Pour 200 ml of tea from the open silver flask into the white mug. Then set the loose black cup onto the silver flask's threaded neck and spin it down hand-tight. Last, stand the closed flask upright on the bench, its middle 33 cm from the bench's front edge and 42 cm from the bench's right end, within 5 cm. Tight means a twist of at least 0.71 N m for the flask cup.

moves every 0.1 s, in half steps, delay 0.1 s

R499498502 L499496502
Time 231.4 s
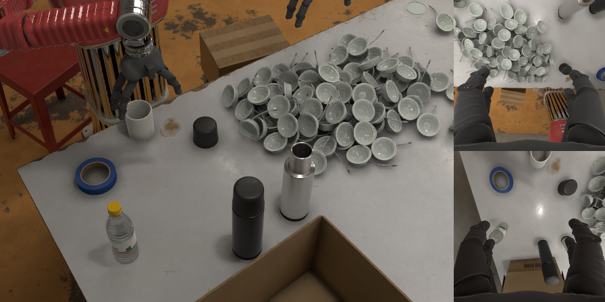C551 R449765503500600500584500554126t518426647i518574647m482574647r482426647e368719507 L552742555500600500416500446126t518574647i518426647m482426647r482574647e534699634

R505502509500496500500t500504500i500496500m500496500r500504500 L498506499498502501500t500496500i500504500m500504500r500496500
R511512520500488500500t500507500i500493500m500493500r500507500 L497518490492504500500t500495500i500505500m500505500r500495500
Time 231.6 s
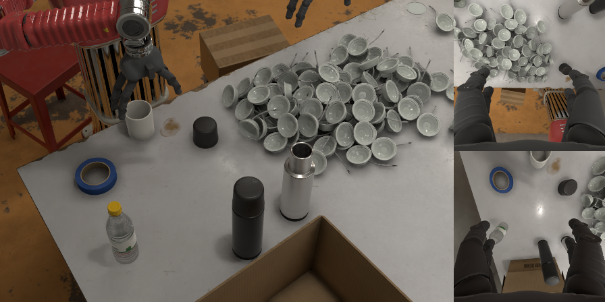C551 R450765503500600500584500555126t518427647i518573647m482573647r482427647e369719507 L552742555500600500416500446126t518573647i518427647m482427647r482573647e535699634

R527528538500470500500t500510500i500490500m500490500r500510500 L496542476484508502500t500495500i500505500m500505500r500495500
R543544559500452500500t500508500 L492564463476514502500t500496500i500504500m500504500r500496500
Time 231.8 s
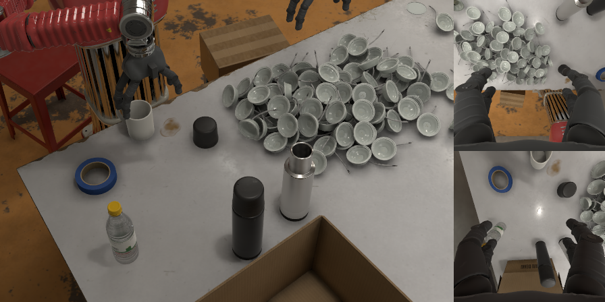C551 R452768507500600500578500562117t518433647i518566647m482566647r482434647e371720507 L551747553500600495414497449122t518569647i518431647m482431647r482569647e536702635

R555558572500434500500t500508502i500486503m500486503r500514503 L491578457468520502500t500497500i500503500m500503500r500497500
R559568582500420500500t500496500i500500499m500500499r500500499e561530502 L490584455461522502500t500498501i500506501m500506501r500494501
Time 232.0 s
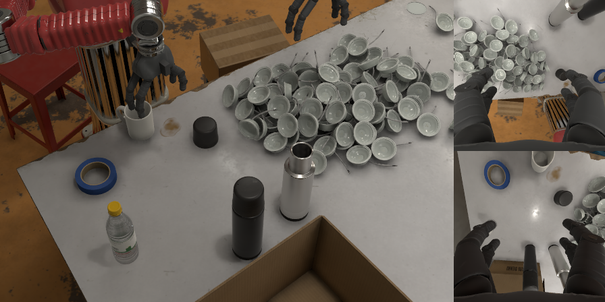C551 R458774514500600500562500578107t518438647i518561648m482561648r482439648e376723507 L550755547498599484411491455117t518567647i518433647m482433647r482567647e540706638

R560574583500412500500t500498499i500499499m500499499r500501499e566534505 L488584456459522501500t500485503i500525503m500525503r500475503e533552537
R556576578500412500500t500500498e566542507 L488580456458522499500t500499500i500500499m500500499r500500499
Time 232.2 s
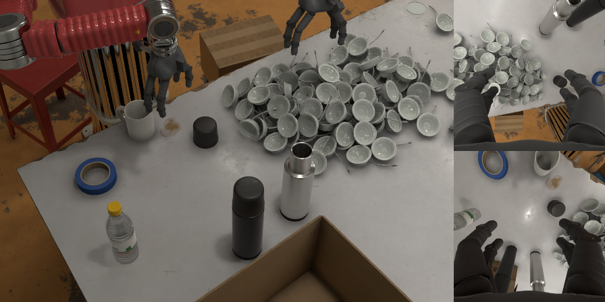C551 R464782522499600500535500594108t518435647i518560647m482560647r482440647e384726507 L549764542496595470408485464106t518563648i518441648m482441648r482559648e543712641

R553582575499412498500t500504500i500496500m500496500r500504500e567548509 L490578455458522497500t500493501i500511501m500511501r500489501
R550586571501412498500t500519502i500474501m500474501r500526501e564550514 L491576457457522495500t500507498i500487498m500487498r500513498e517536518
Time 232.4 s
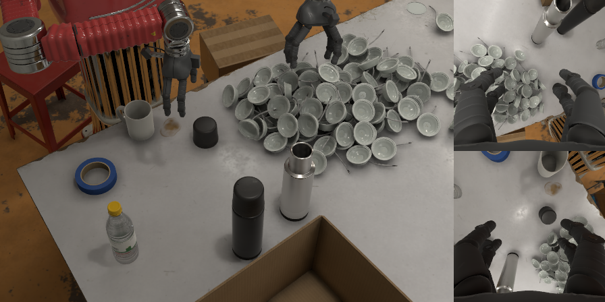C551 R469791530500600500504500600105t518438647i518559647m482559647r482441647e390731509 L548772537495590457405482474101t518561648i518444648m482444648r482557648e546717644

R549590568502416499500t500501500i500501500m500501500r500499500 L491578459455520493500e523564525
R542586557500428500500t500497499 L491574459456518491500i500490498m500490498r500510498
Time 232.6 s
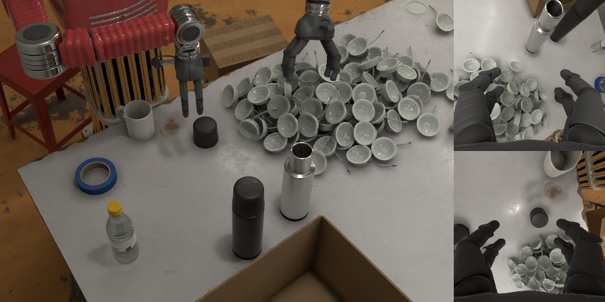C551 R474801537499600500473500596083t518448648i518547648m482547648r482453648e397737510 L547780532493583444403481484109t518563647i518438648m482438648r482562648e548722646

R533572545499444498500 L491580459456518491500
R518550530499464498500 L491580457456518491500
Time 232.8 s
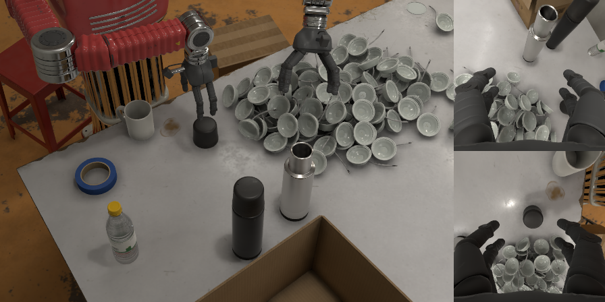C551 R478809542499600500453500588102t518440647i518558647m482558647r482442647e402742512 L547788527492574433402483493114t518565647i518435647m482435647r482565647e550730647

R509528516499482498500 L490584455456516489500
L491584453457514487500
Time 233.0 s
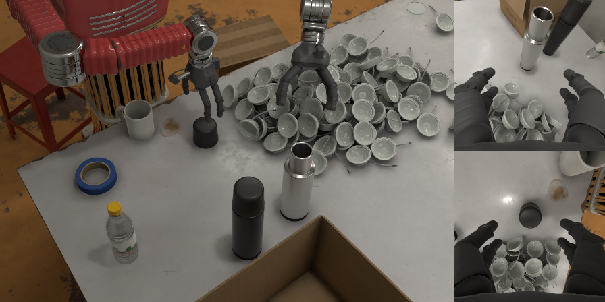C551 R479812544500600500446500584104t518440647i518560647m482560647r482440647e404744513 L546797522490563423401486501115t518565647i518435647m482435647r482565647e551737647

L491580457461512488500
L493560467471508491500
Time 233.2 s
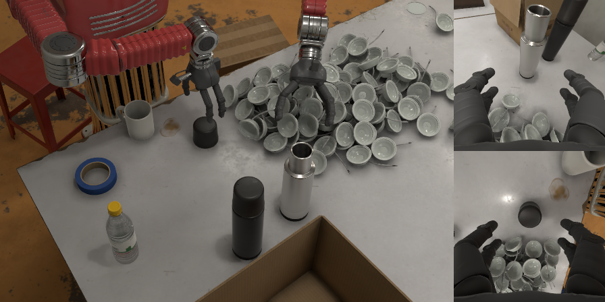C551 R480813544500600500446500584104t518440647i518560647m482560647r482440647e404744513 L545805517489553416401492508115t518565647i518435647m482435647r482565647e551745644

L495548472477506492500e495572483
L495542474480504493500e491582490
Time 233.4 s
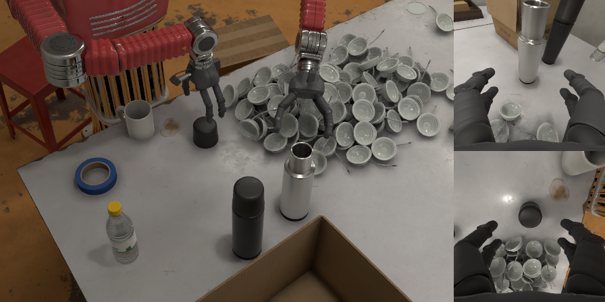C551 R480813544500600500446500584104t518440647i518560647m482560647r482440647e404744513 L544811514488546412401495511115t518565647i518435647m482435647r482565647e550753642

L496538478484504494500
L497536482486502495500
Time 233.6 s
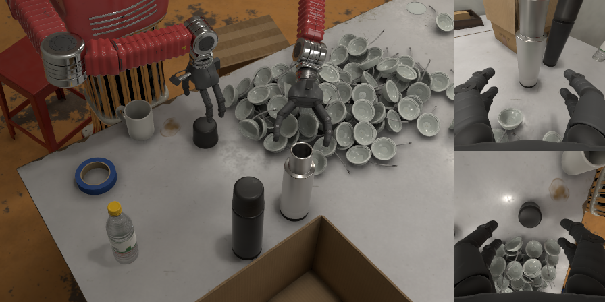C551 R480813544500600500446500584104t518440647i518560647m482560647r482440647e404744513 L544815511488541410401498512115t518565647i518435647m482435647r482565647e549763642

L499520490
L499506496496500499500
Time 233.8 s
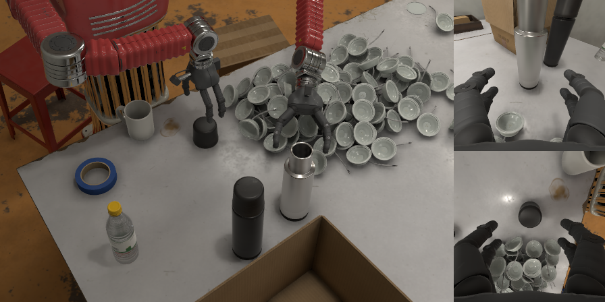C551 R480813544500600500446500584104t518440647i518560647m482560647r482440647e404744513 L544818510488538408401500513115t518565647i518435647m482435647r482565647e548770642

hold
hold
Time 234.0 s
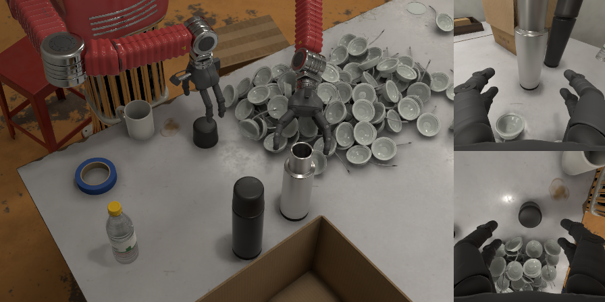C551 R480813544500600500446500584104t518440647i518560647m482560647r482440647e404744513 L544818509488538408401500513115t518565647i518435647m482435647r482565647e547771642

hold
hold
R499496502 L497496503
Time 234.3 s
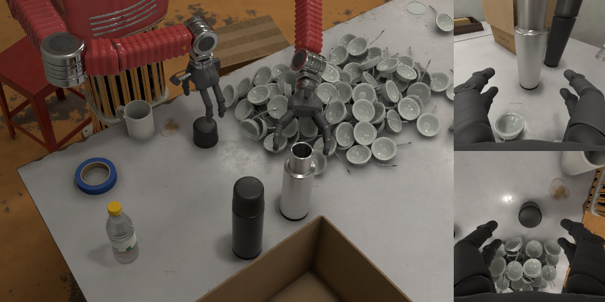C551 R480813544500600500446500584104t518440647i518560647m482560647r482440647e404744513 L544818509488537408401500513115t518565647i518435647m482435647r482565647e547771642

L497494503
R497494503
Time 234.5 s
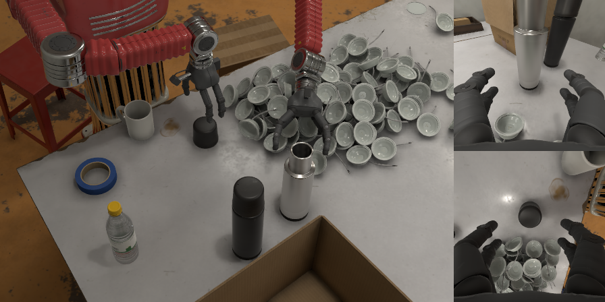C551 R480813544500600500446500584104t518440647i518560647m482560647r482440647e404744513 L544818509488537408401500513115t518565647i518435647m482435647r482565647e547770642

L499494502
hold
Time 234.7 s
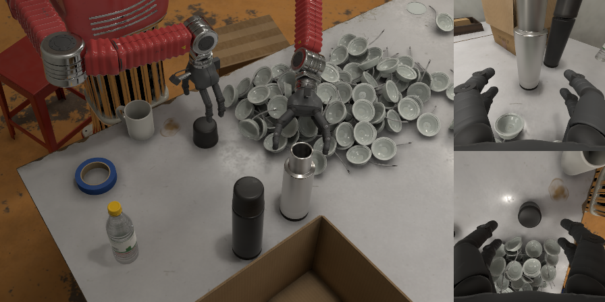C551 R479812544500600500446500584104t518440647i518560647m482560647r482440647e404744513 L544817509488537408401500513115t518565647i518435647m482435647r482565647e548770642

R501498502
R501502502t500504500i500498500m500498500r500502500 L498500499t500497500i500502500m500502500r500498500
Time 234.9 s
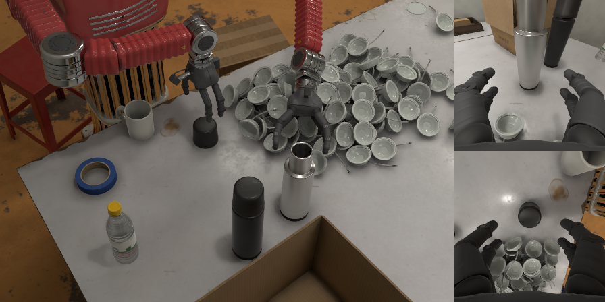C551 R479812544500600500446500584104t518440647i518560647m482560647r482440647e404744513 L544817510488537408401500513115t518565647i518435647m482435647r482565647e548770642

R501512502t500506500i500495500m500495500r500505500 L495504491t500494500i500506500m500506500r500494500
R499526502t500508500i500492500m500492500r500509500 L494512477t500491500i500509500m500509500r500491500
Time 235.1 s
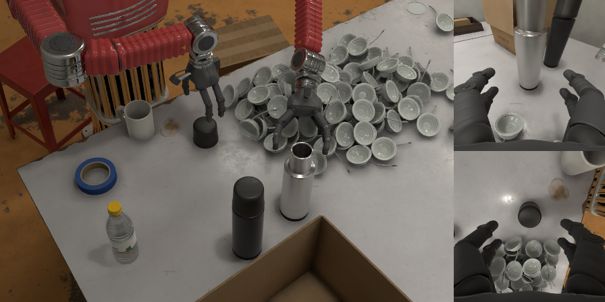C551 R480813545500600500446500584099t518443647i518558647m482558647r482442647e404745513 L543818509488537408401500513110t518562647i518437647m482437647r482563647e547771641

R501550502t500505500i500499500m500499500r500501500 L490520455t500490500i500510500m500510500r500490500
R500570500t500509501i500485501m500485501r500515501e507536504 L488526439i500505500m500505500r500495500
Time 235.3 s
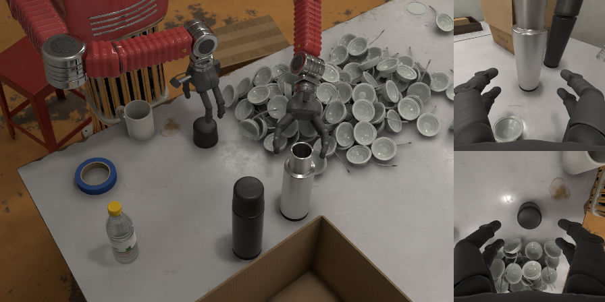C551 R480818545500600500446500584091t518447647i518554647m482554647r482446647e405748513 L543820504488537408401500513097t518556647i518443647m482443647r482557647e546774637

R498580501t500496500i500499500m500499500r500501500e505540505 L487526427i500505500m500505500r500495500
R498576501500500500500t500498500i500497500m500497500r500503500e508538506 L487520427t500501501i500509501m500509501r500491501
